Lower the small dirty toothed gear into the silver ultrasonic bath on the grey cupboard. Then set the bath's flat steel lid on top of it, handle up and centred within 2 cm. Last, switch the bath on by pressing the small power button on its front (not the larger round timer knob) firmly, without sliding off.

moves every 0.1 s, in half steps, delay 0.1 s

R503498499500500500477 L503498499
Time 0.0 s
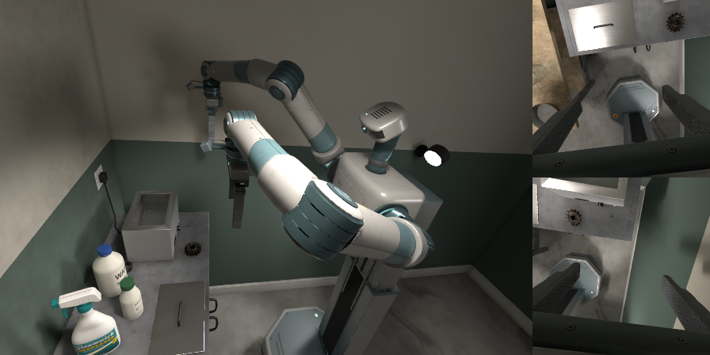C530 R451611513500600500481500598128e520536462 L490622400500600500481500598128e530562325

R517490506500498496500
R538478514503496488500
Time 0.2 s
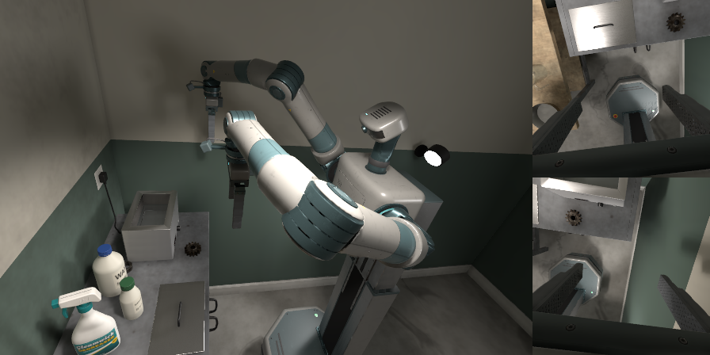C530 R452611513501600500481500598105e520536462 L489622399500600500481500598128e530562325

R569462525507494476500
R598446536511492467500e505494503
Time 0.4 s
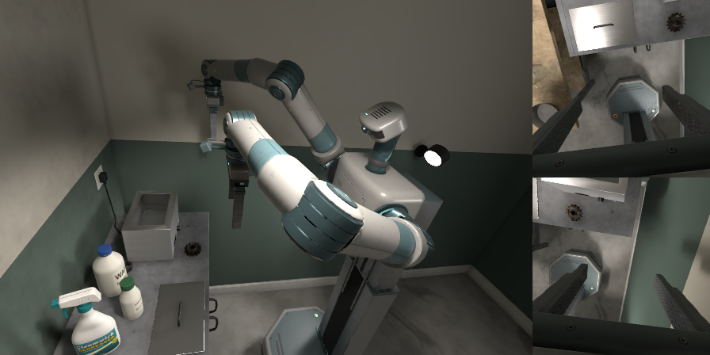C530 R454610514504600501480500598105e520536462 L489622399500600500481500598128e530562325

R617432543513492459500e509492505
R626426544514492454500e508492507
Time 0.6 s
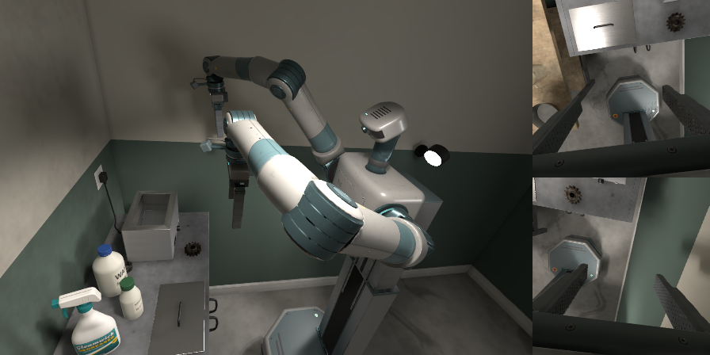C530 R462605517513599504477499597105e521535462 L489622399500600500481500598128e530562325

R627424545513492452500e504494505
R625424545513490452500e502496504
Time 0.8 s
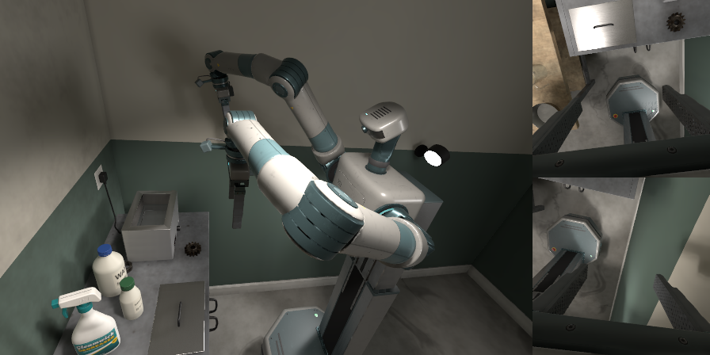C530 R475598522528596510474498597105e523533462 L490622399500600500481500598128e530562325

R620426545511490451500e498500503
R615426542511492451500e495502504
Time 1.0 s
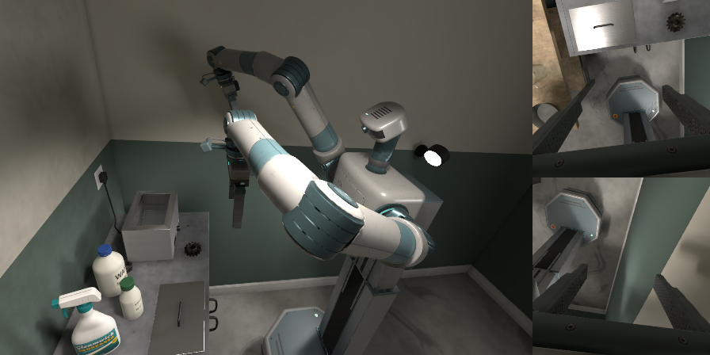C530 R482594525537592513472498596105e523533462 L490622399500600500481500598128e530562325

R605430538511494451500e491506504
R596434535509496451500e488508504
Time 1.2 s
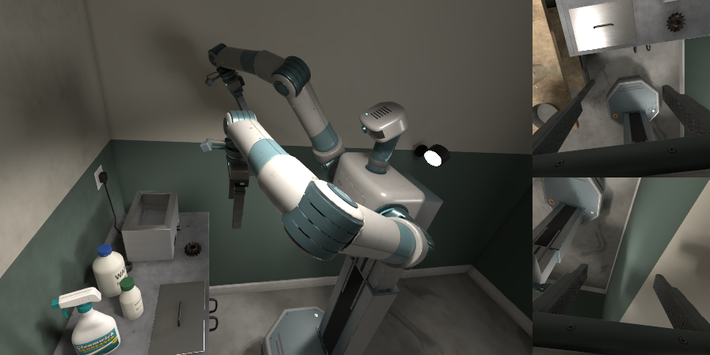C530 R491588528549586516470499595105e524533462 L489622399500600500481500598128e530562325

R586438531509496451500e485510505
R578442526507496453500
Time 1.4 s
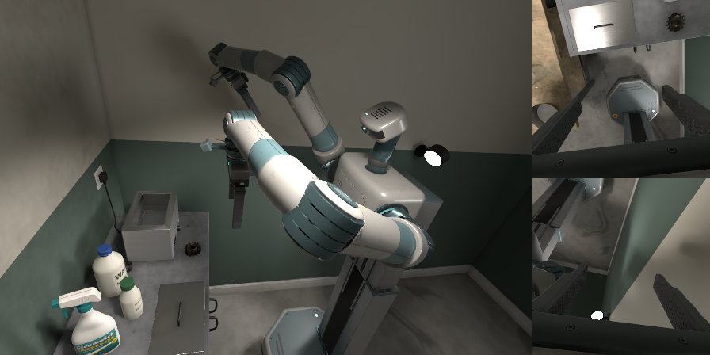C530 R500581532562576520468501595105e523533463 L490622399500600500481500598128e530562325

R568446523507498453500
R561450519505500454500
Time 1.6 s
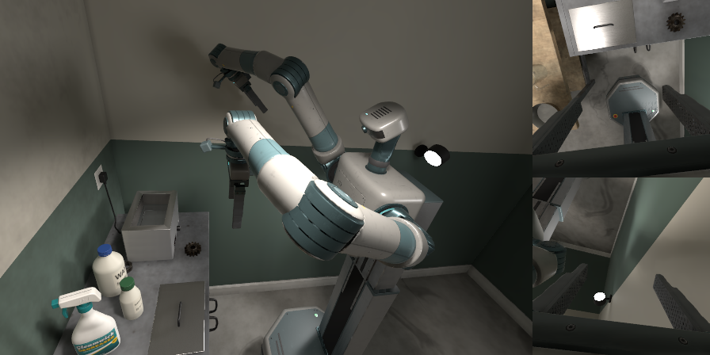C530 R506577534571567522467503594105e523534463 L489622399500600500481500598128e530562325

R552454511505504454500e470522507 L508498486
R542458504504506455500 L515496467
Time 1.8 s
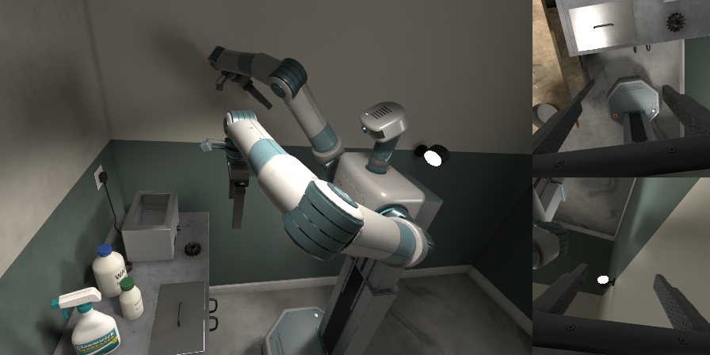C530 R509574535577560523468505595105e522534463 L490622399500600500481500598128e530562325

R535462496502508454500e458540496 L523494444
R532466486502510454500e434574474 L529492426
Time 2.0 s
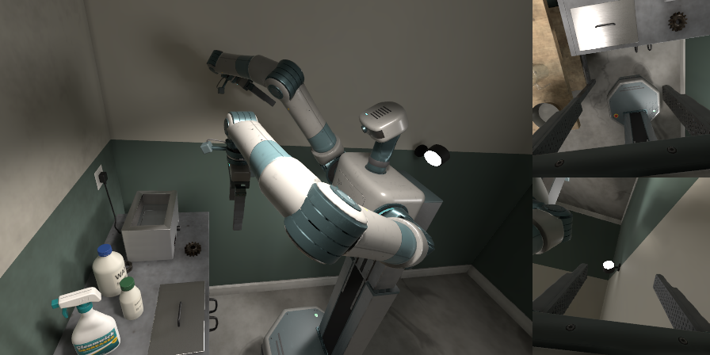C530 R513570535586547521471509595105e518537463 L491622396500600500481500598128e532562321

R527468474500512453500e412612451 L532492417
R518472462501514456500e401644440 L531492414
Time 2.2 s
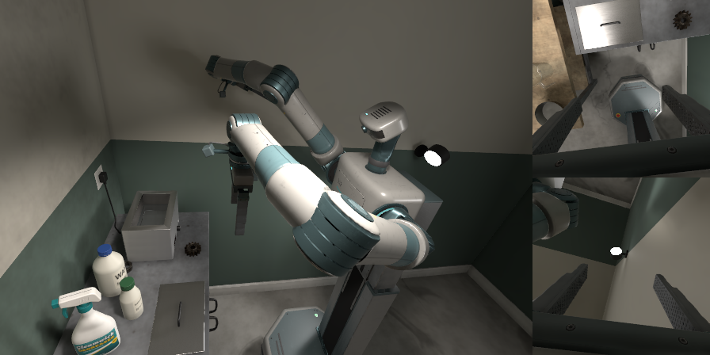C530 R515568534592535518476512596105e512544460 L493621389500600500481500598128e536563315

R512478449500518458500e398670440 L531492414
R508482437500522462500e402692450 L531492414
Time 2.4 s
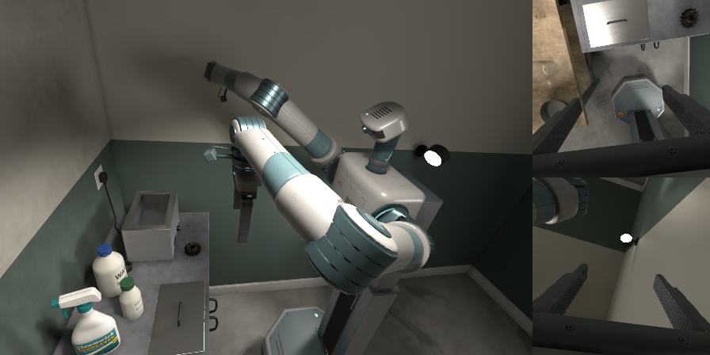C530 R516566531595527515480514597105e508550457 L495621384500600500481500598128e538563313

R509490424499524464500e409710461 L532492421
R507496411498526468500e421720476 L530492432
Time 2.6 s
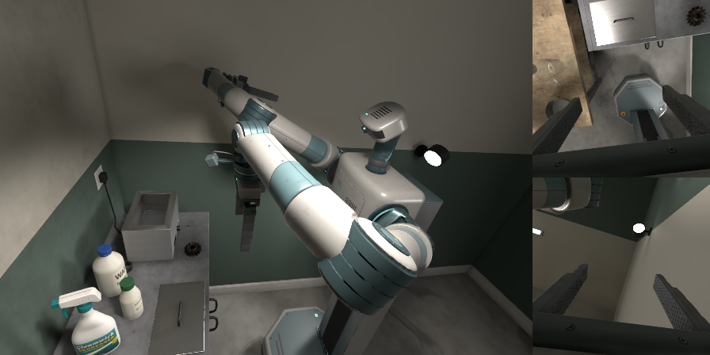C530 R517565525599514507490517598105e497572451 L498620375500600500481499598128e544565304

R507504399498530473500e435730491 L523494451
R505512391499532478500e449726511
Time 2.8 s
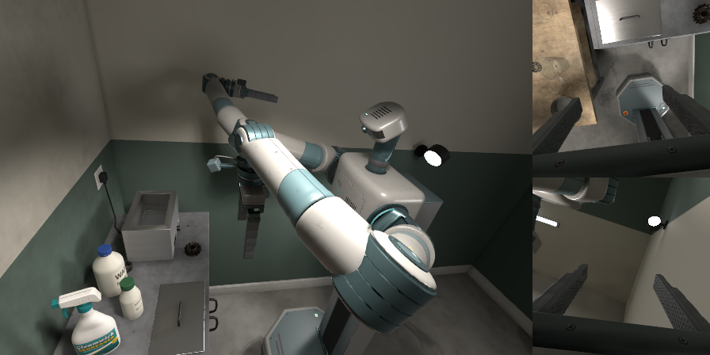C530 R517565519600508502497517598105e494581450 L500620371500600500481499598128e546566302

R505522384500532484500e460724534 Le503500495
R506534382501532491500e474716554
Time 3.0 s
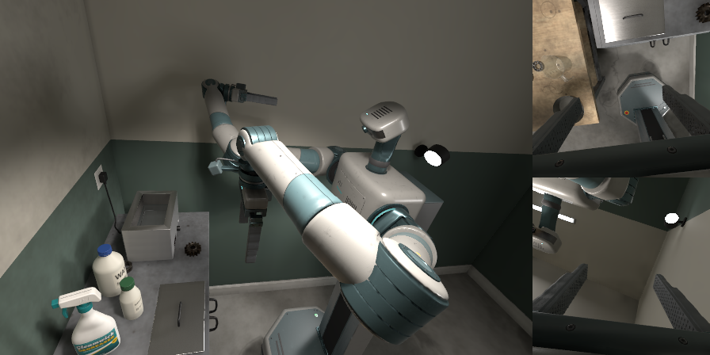C530 R518566510600502493507518598105e489599450 L500620368500600501481499598128e548566300

R509544381501530498500e483702578 L503498502
R511550382501530505500e492684598
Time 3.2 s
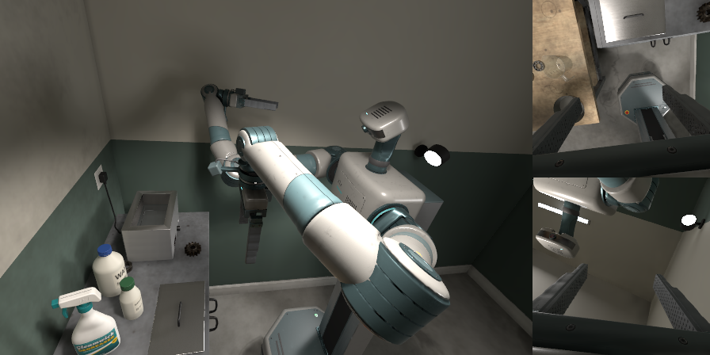C530 R518568500599500484515517597105e486616453 L500620368500600500481500598128e549566300

R511558385502528513500e498664623
R510568387502528520500e502636644
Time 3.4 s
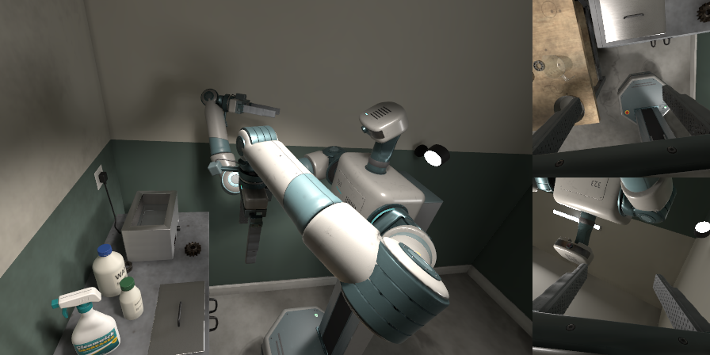C530 R519572490597502477523517596105e485632459 L500620368500600500481500598128e549566300

R507580392502526527500e506610660
R503590394504524533500e509582669
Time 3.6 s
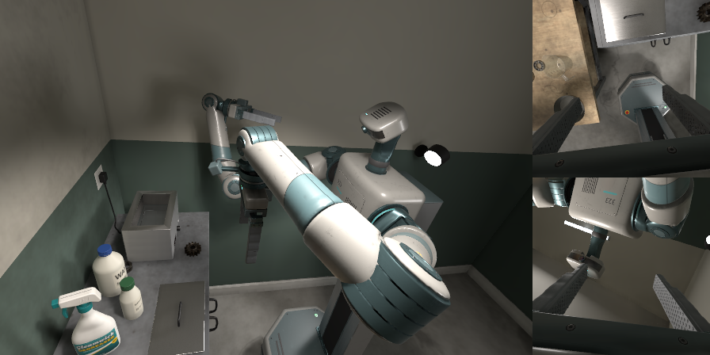C530 R520578481595508470528518594105e485644470 L501620368500600500481500598128e549566300

R496600402503522537500e512554673
R489610407503520542500e513530663
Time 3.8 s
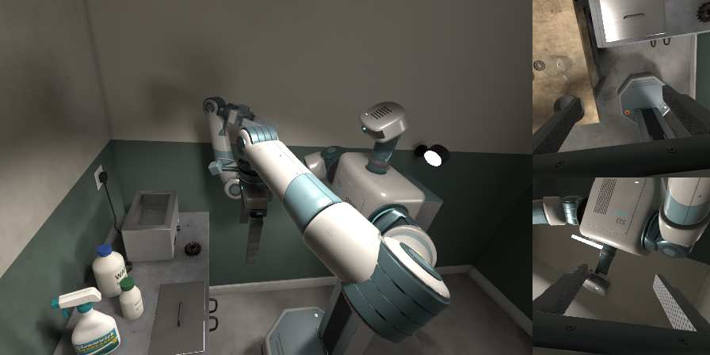C530 R520585472592516465532520593105e486652482 L501620368500600500481500598128e549566300

R479618415504518544500e515510652
R471626421504514547500e515494633
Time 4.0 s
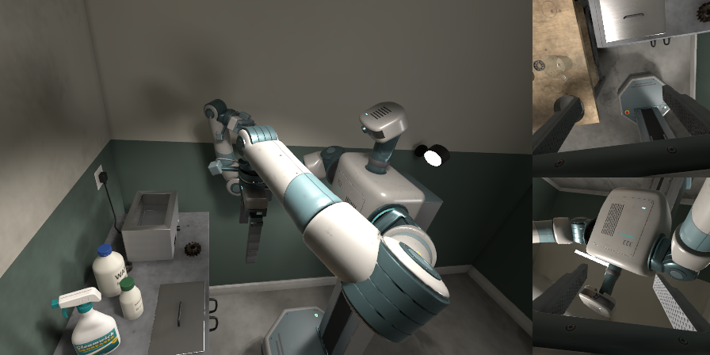C530 R518597462587529460534524591105e487656501 L501620368500600500481500598128e549566300

R460632431505512550500e514482616
R452634440506508553500e512476599
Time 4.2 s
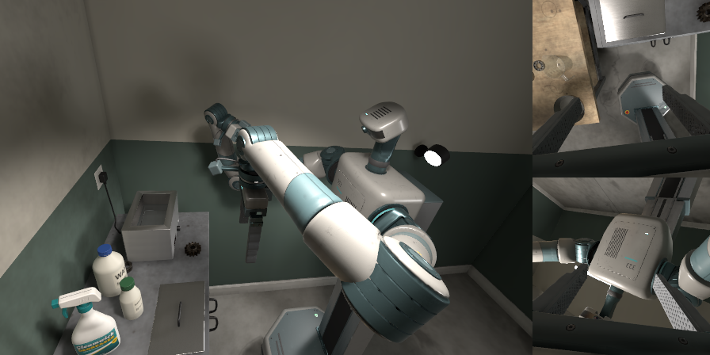C530 R516607456581541458533527590105e489655511 L501620368500600500481500598128e549566300

R442636453506504553500e511474582
R437634462507500554500e509474566
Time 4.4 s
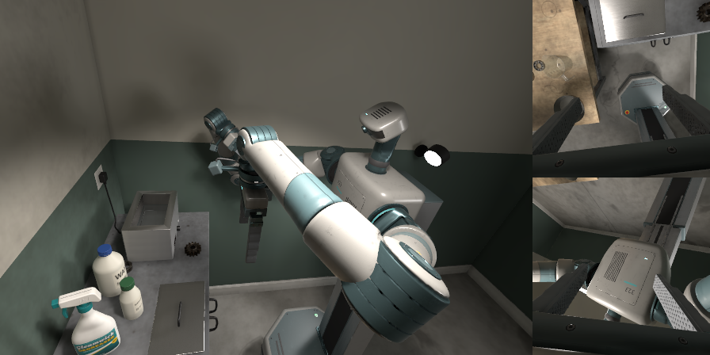C530 R511619451574552458530530591105e490653518 L501620368500600500481500598128e549566300

R430634469507498554500e507474554
R424632475507498554500e506468553
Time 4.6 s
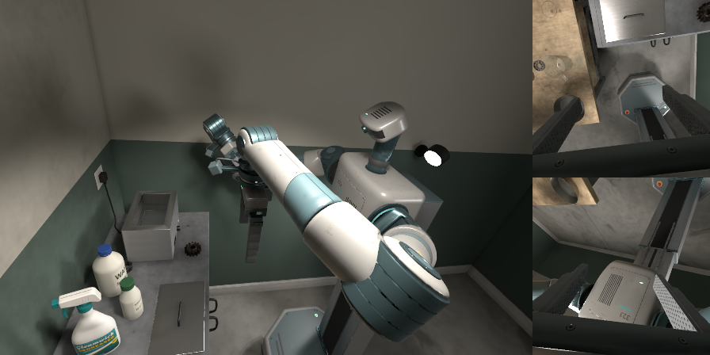C530 R506630448567563460525532591105e490652522 L501620369500600500481500598128e549566300

R419630483510496553500e505460557
R414628492510494553500e504448559
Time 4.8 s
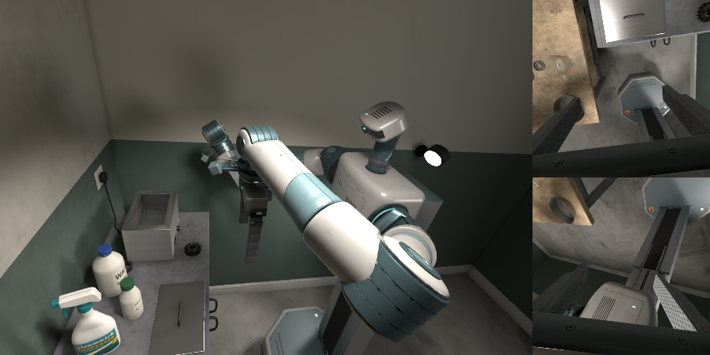C530 R502638446561570462520533592105e491651524 L501620368500600500481500598128e549566300

R409624499513494552500e503440556
R404622505513492552500e504438551
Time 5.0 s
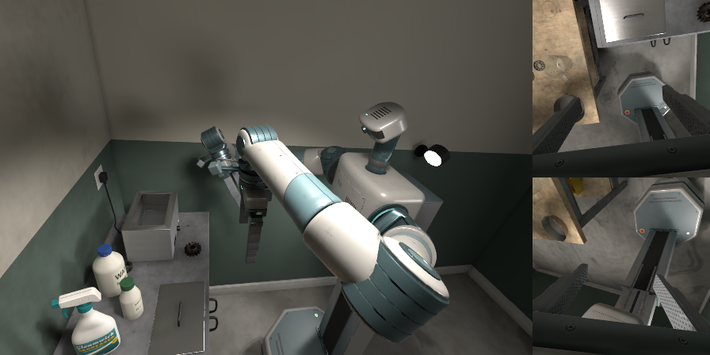C530 R495649445551578465513533594105e491648529 L501620368500600500481500598128e549566300

R400618510515492552500e500430542
R397616515515492552500e499436532
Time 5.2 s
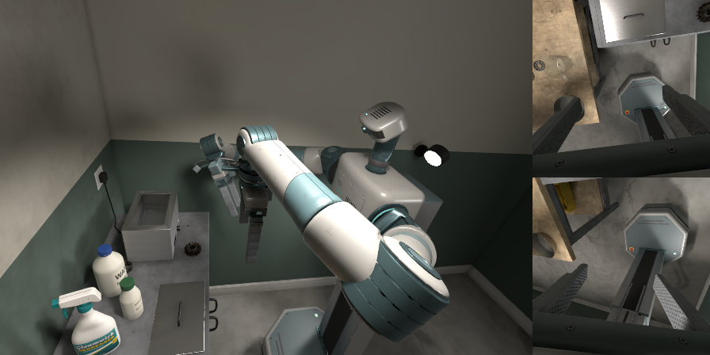C530 R488660446541586470507530595105e491643533 L501620369500600500481500598128e549566300

R395612518517492550500e499460518
R393610522517490550500
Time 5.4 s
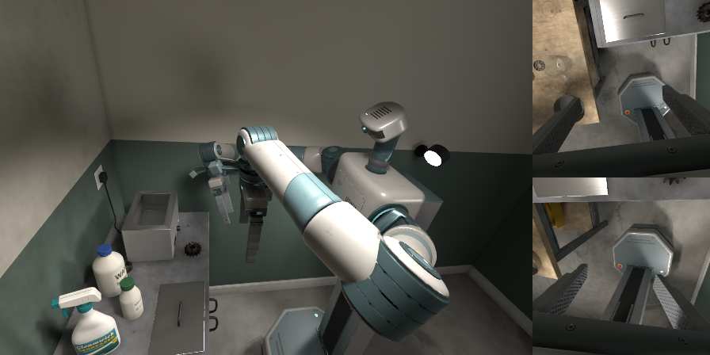C530 R480670446531592475500526597105e491638536 L501620369500600500481500598128e549566300

R391608525518490551500
R390604527519490549500
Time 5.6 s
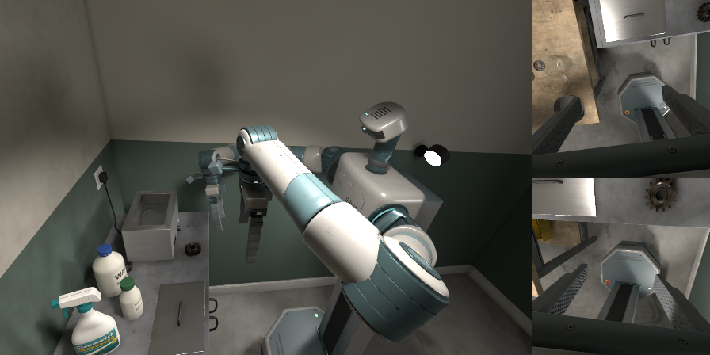C530 R470682449516597482492520598105e491637537 L501620368500600500481500598128e549566300

R390600527519490549500
R393596526520490547500
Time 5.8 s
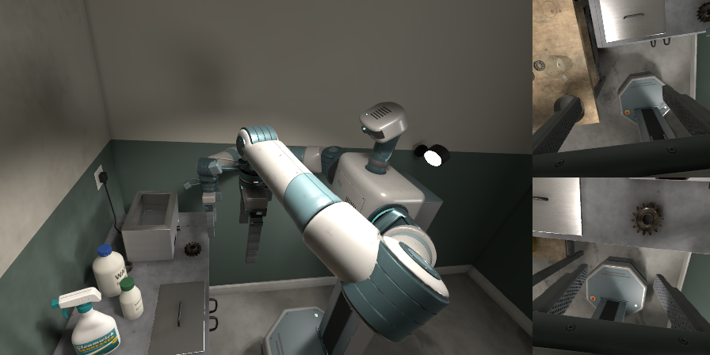C530 R463689450508599486488515598105e492638536 L501620368500600500481500598128e549566300

R406582524516492543500
R422562520514494534500
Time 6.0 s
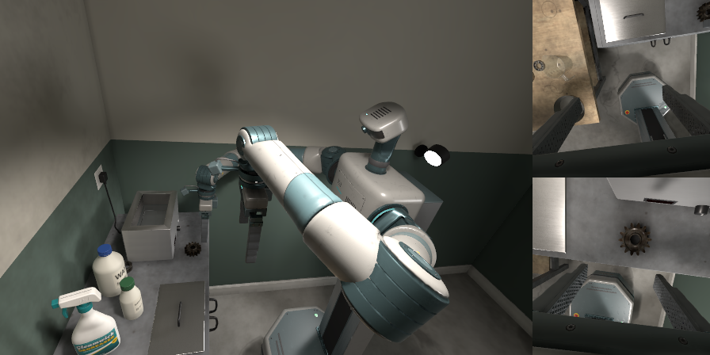C530 R455698452496600492484507598105e492641535 L501620368500600500481500598128e549566300

R447536514509496524500
R468516506
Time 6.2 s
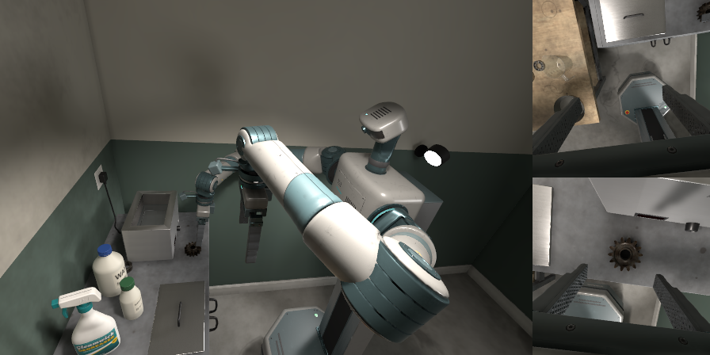C530 R449704454488599496481502598105e492643535 L501620368500600500481500598128e549566300

hold
hold
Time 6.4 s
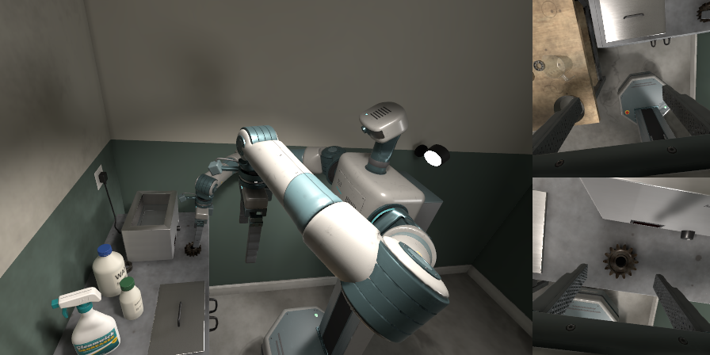C530 R447705454484599497480500598105e492643534 L501620368500600500481500598128e549566300

hold
hold
R502496501
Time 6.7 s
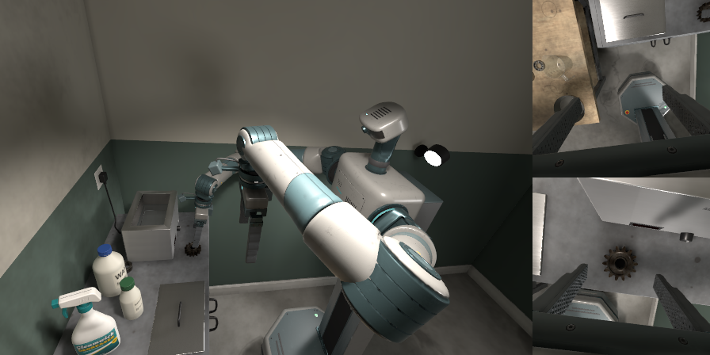C530 R446705454484599497481500598105e492643534 L501620368500600500481500598128e549566300

hold
R503494502
L504496500
R504494500
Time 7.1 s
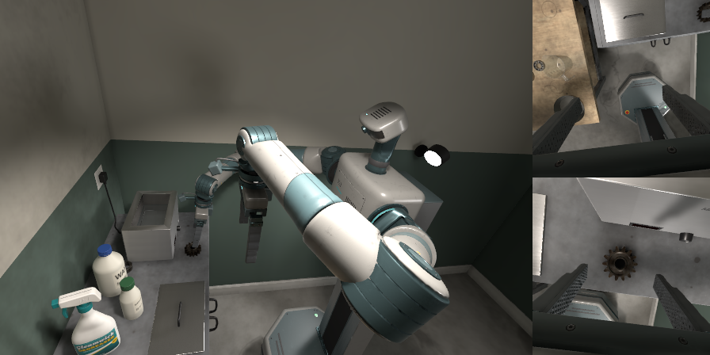C530 R446705454483599497481500598105e492643535 L501620368500600500481500598128e549566300

hold
hold
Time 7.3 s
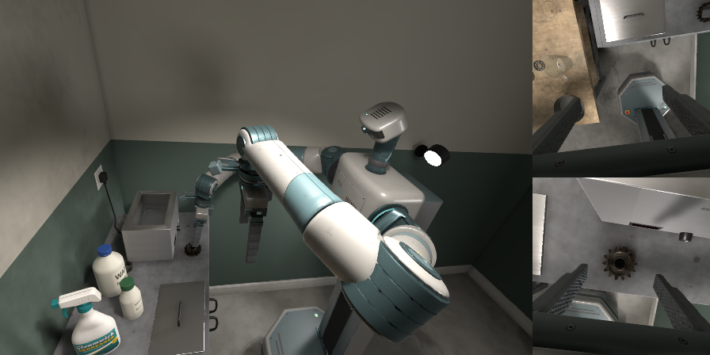C530 R446705455483599497481500598105e492643535 L501620368500600500481500598128e549566300

hold
R498518499499500502495
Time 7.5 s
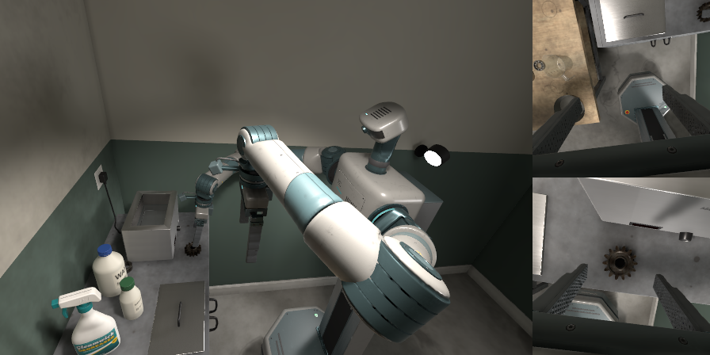C530 R447704454483599497481500598105e492643535 L501619368500600500481500598128e549566300

R495540497
R493564496 L503500502
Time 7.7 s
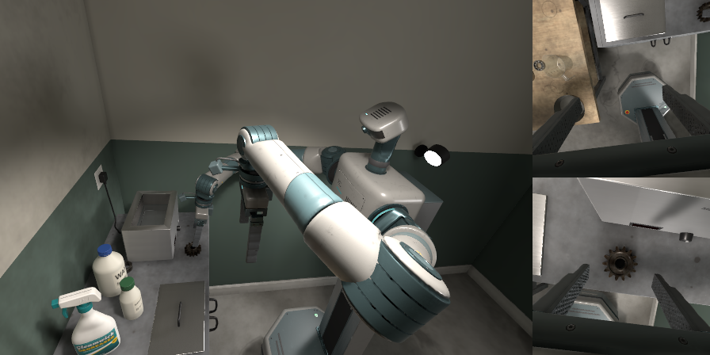C530 R446706454483598496481500598100e492643535 L501619368500600500481500598128e549566300

R490574497
R490570497
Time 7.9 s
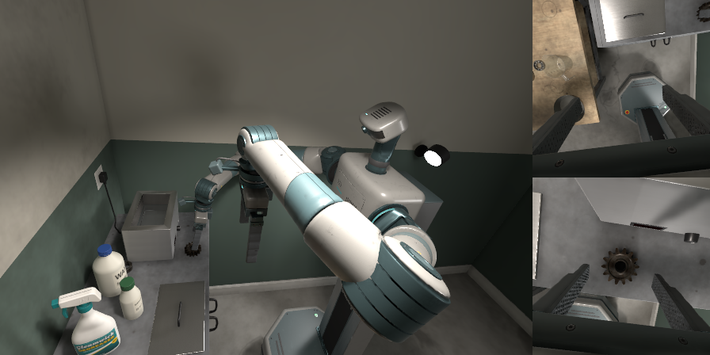C530 R445711454483598496481500598100e493646534 L501620368500600500481500598128e549566300

R492560498502502501500
R494548499
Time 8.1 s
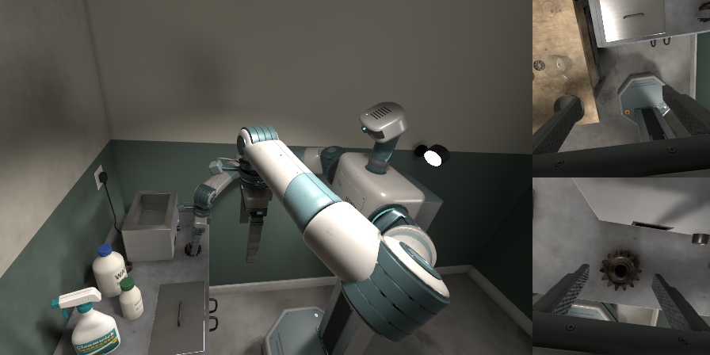C530 R444718454483598496481500598100e493650533 L501620369500600500481500598128e549566300

R497542498
R497526498
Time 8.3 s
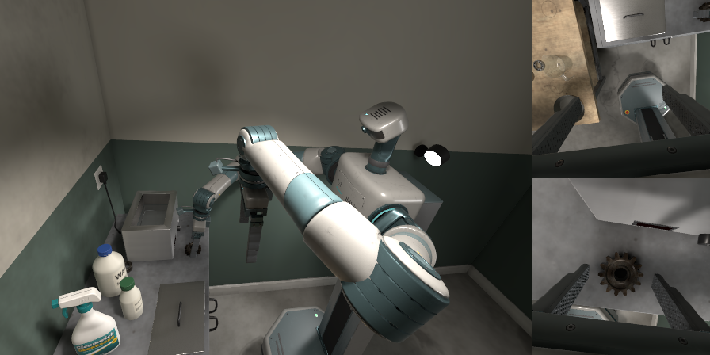C530 R444721453483599497481500598100e493651532 L501620369500600500481500598128e549566300

R498514499
hold
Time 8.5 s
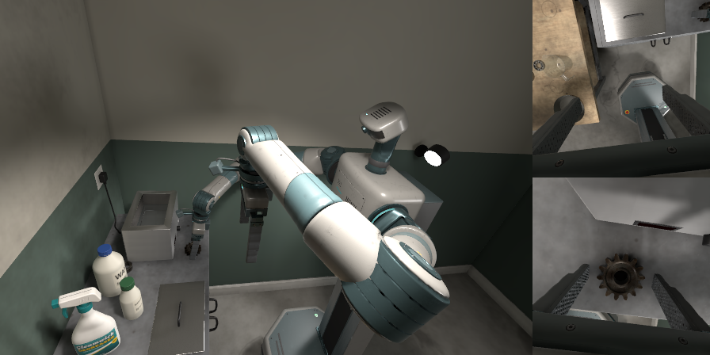C530 R443724453483598497482500598100e494652531 L501620369500600500481500598128e549566300

hold
hold
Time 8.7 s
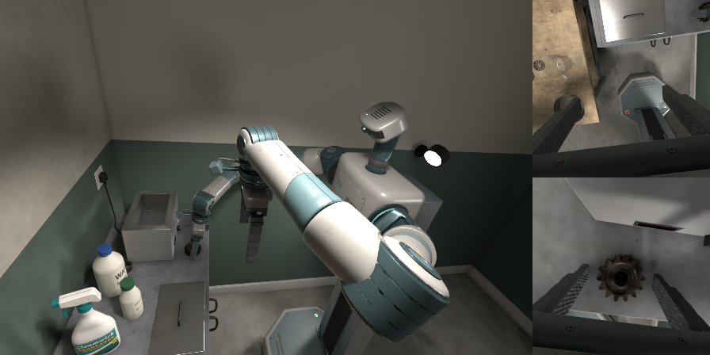C530 R443724453483598497482500598100e494652531 L501620369500600500481500598128e549566300

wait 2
R502498501500500500460
R502498501500500500460
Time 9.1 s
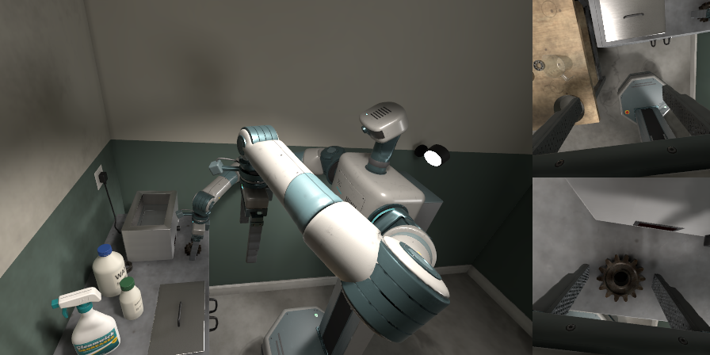C530 R443724453483598497482500598100e494652531 L501620369500600500481500598128e549566300

R502498501500500500460
R502498501500500500490
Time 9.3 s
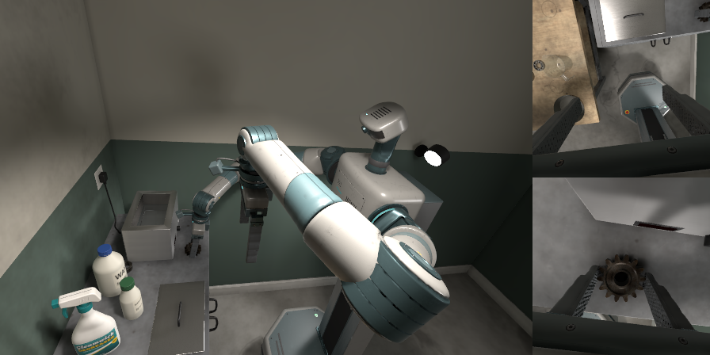C530 R443724453483598497482500598071e494652531 L501620369500600500481500598128e549566300

R502484504500500500490
R501462505500500500490
R501426510
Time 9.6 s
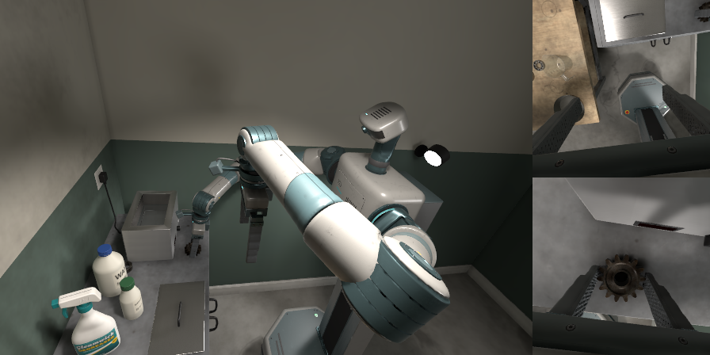C530 R443724454483599497482500598071e494652532 L501620369500600500481500598128e549566300

R501392514
R499366521
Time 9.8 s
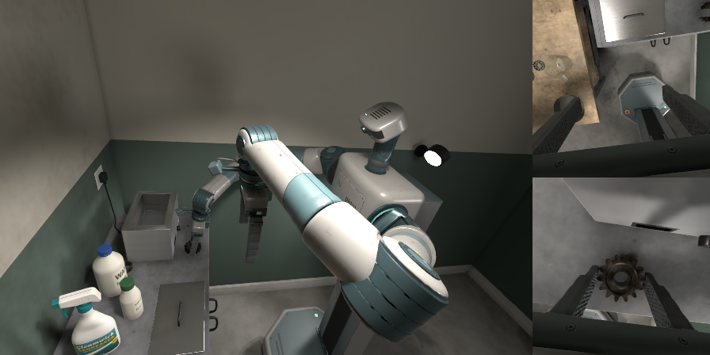C530 R443720454483599497481500598071e493650532 L501620369500600500481500598128e549566300

R498356522
R496352521
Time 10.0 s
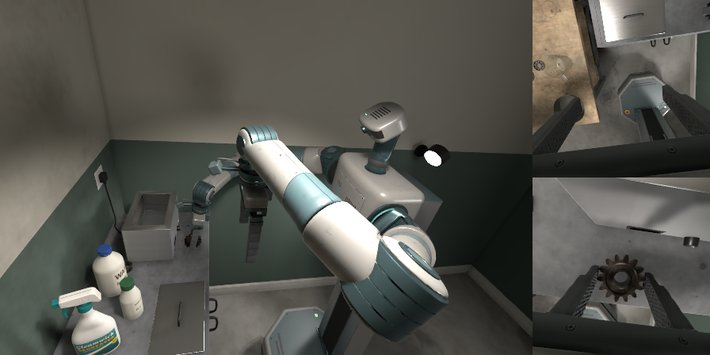C530 R443710456483598497482500598071e492645534 L501620369500600500481500598128e549566300

R495352523 L503498499
R484356523
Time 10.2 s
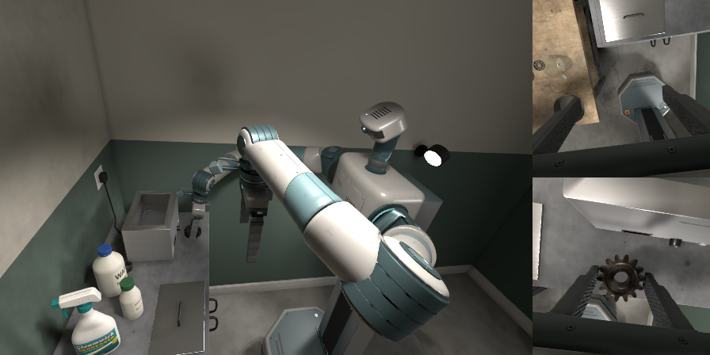C530 R443699457483598497481500598071e491639536 L501620369500600500481500598128e549566300

R465364523
R436384524
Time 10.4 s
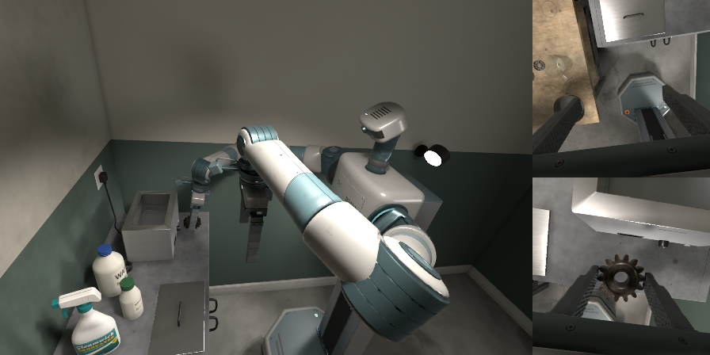C530 R442687459483598497482500598071e491633537 L501620369500600500481500598128e549566300

R405414522
R382448522499500502500
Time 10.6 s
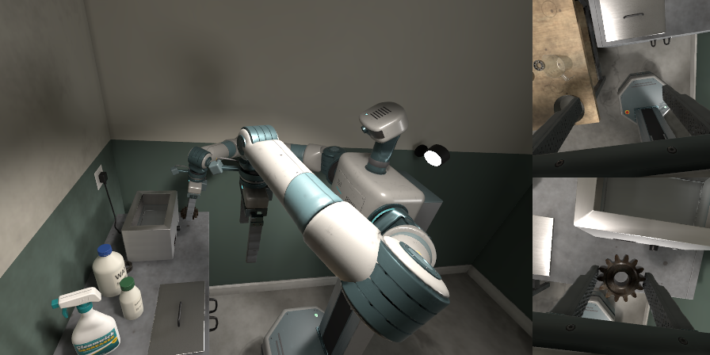C530 R437677461483599497481500598071e489628536 L501620369500600500481500598128e549566300

R367476518
R363492517
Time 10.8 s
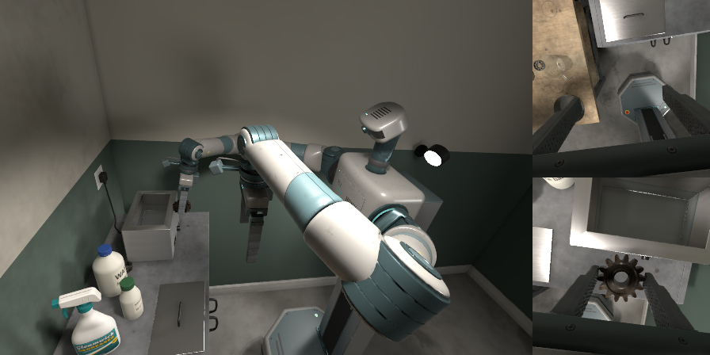C530 R428672463484599497481500598071e488624533 L501620369500600500481500598128e549566300

R366502517
R380502516
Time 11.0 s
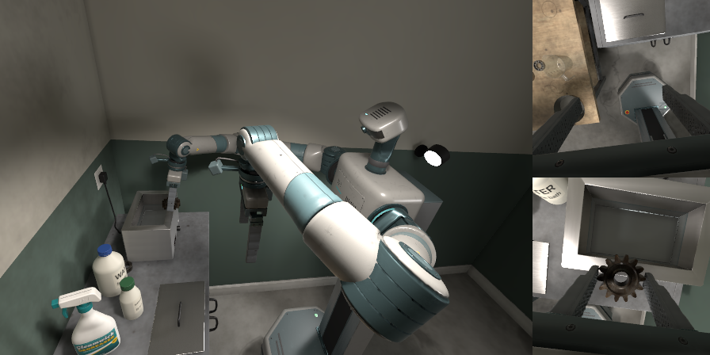C530 R417672464484599496481501598071e485622527 L501620369500600500481500598128e549566300

R406502513
R435500510
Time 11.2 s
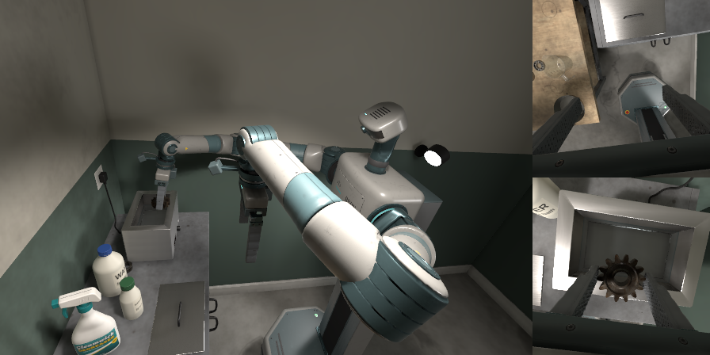C530 R406672465484599496481501598071e483621520 L501620369500600500481500598128e549566300

hold
hold
